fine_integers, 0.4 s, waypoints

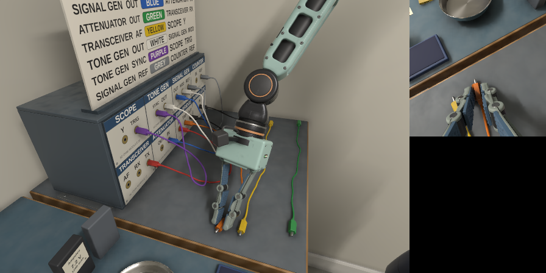R 432 175 24, -2 50 -87, 100 5 0, 14. Camera 235 477 440, 54 -67 -51, -79 -62 -3
43222,17542,2375,-18745,-19761,-5039,1434

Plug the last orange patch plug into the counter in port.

45411,7273,13035,-22167,-16651,-5860,49
